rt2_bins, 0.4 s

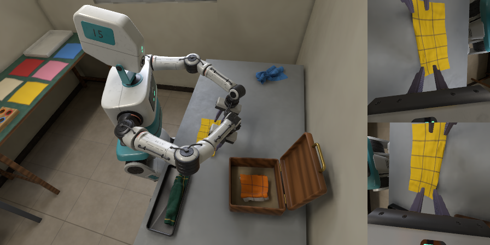R 412 -177 46, -35 11 -93, 89 -27 -37, 28. L 465 -6 47, -35 11 -93, -89 28 37, 28. Base. Camera 380 -800 1052, -9 63 -77, 99 -3 -15

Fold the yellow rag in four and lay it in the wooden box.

0 131 129 144 124 115 128 175 133 138 153 122 111 128 199 128 128 128
